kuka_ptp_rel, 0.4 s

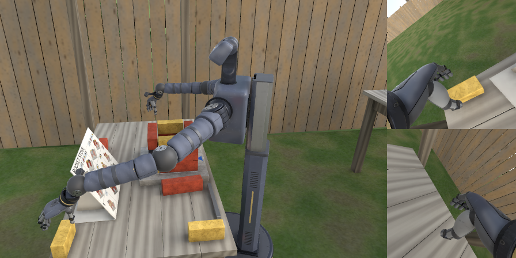R joints 56 55 -56 69 41 -64 55, 643 -515 109, 0 0 -100, 78 -63 0, 72, tips 15 3 124, 21 90 125, 4 90 125, -12 91 122, -28 92 108. L joints 69 69 -81 47 106 -40 -9, 588 648 121, 5 -14 -99, -95 -31 -1, 72, tips 15 -3 125, 21 -90 126, 4 -90 125, -13 -91 121, -27 -91 109. Torso joints 648. Base. Camera -120 1439 951, 21 -88 -43, -97 -23 0

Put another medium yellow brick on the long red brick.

R: PTP_REL {A1 0.04, A2 -0.07, A3 -0.02, A4 -0.06, A5 -0.03, A6 -0.03, A7 -0.01}
R: GRIP(72.4)
L: PTP_REL {A1 -1.39, A2 -1.01, A3 0.55, A4 -1.71, A5 1.28, A6 0.71, A7 -1.63}
L: GRIP(72.3)
